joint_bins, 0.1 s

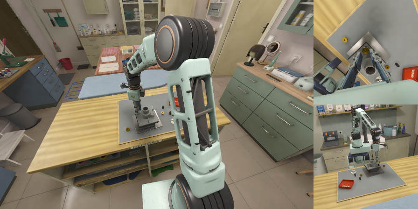R joints -7 29 15 98 -9 54 -47, 508 164 124, 0 1 -100, 96 -29 0, 29. Torso joints 369. Base. Camera 1 122 649, 71 -11 -69, -16 -99 0

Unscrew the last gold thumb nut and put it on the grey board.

126 130 128 124 128 130 130 54 128 128 128 128
